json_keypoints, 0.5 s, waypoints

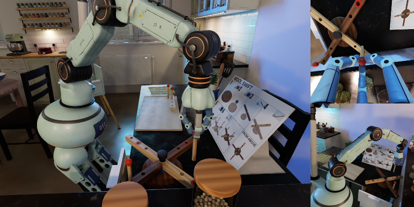R 520 -312 228, 0 0 -100, 87 -50 0, 13, tips 0 -14 146, 13 7 145, -13 7 146. Base. Camera 462 -783 527, -12 91 -40, 99 12 -3
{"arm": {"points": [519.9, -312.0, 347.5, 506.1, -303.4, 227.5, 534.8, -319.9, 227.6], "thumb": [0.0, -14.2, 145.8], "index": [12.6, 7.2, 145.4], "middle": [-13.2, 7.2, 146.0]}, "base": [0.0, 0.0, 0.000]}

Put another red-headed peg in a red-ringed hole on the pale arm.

{"arm": {"points": [525.6, -358.1, 315.1, 517.7, -353.5, 195.0, 535.1, -363.5, 195.2], "thumb": [0.0, -0.2, 138.8], "index": [-2.5, -0.9, 137.4], "middle": [3.8, -4.8, 135.0]}}
